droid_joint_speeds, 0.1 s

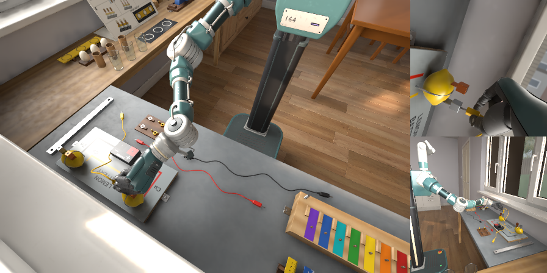R joints 51 27 -55 68 -14 -57 0, 762 -270 138, 41 -83 -38, 89 46 -5, 1, tips 16 35 125, 17 57 125, 6 45 62, -10 43 56, -22 42 51. Torso joints 659. Base. Camera 829 17 636, -51 -24 -83, -44 90 1

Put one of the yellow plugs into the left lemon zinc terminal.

[-0.01, -0.02, 0.00, -0.05, -0.03, 0.04, 0.03, 1.00, 0.000, 0.000, 0.000, 0.000, 0.000, 0.000, 0.000, 0.000, 0.000, 0.000, 0.000, 0.000, 0.000, 0.000, 0.000, 0.000, 0.000, 0.000, 0.00]
